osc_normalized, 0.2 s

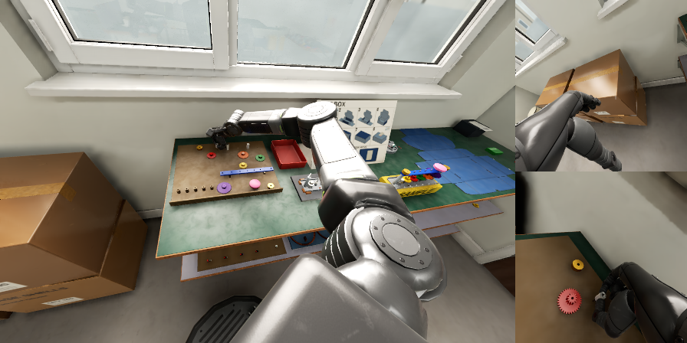R 670 -421 26, 9 5 -99, 99 -10 9, 0, tips 17 34 106, 19 56 108, 7 44 67, -9 40 59, -21 40 54. L 452 242 247, 0 0 -100, -100 0 0, 96, tips 15 12 123, 21 -106 124, 4 -106 125, -13 -107 122, -28 -104 102. Base. Head -46 41. Camera 123 -61 560, 42 -54 -73, -71 -70 10

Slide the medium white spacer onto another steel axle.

[-0.165, -0.082, 0.137, 0.010, 0.010, 0.015, 1.00, 0.000, 0.000, 0.000, 0.000, 0.000, 0.000, 0.000, 0.000, -0.011, 0.000, 0.006, -0.010, -0.001, 0.005, -0.013, 0.000, 0.000, 0.000, 0.000, 0.000, 0.000, -1.00, 0.000, 0.000, 0.000, 0.000, 0.000, 0.000, 0.000, 0.000, 0.000, 0.000, 0.000, 0.000, 0.000, 0.000, 0.000, 0.000, 0.000, 0.000, 0.000, 0.000]
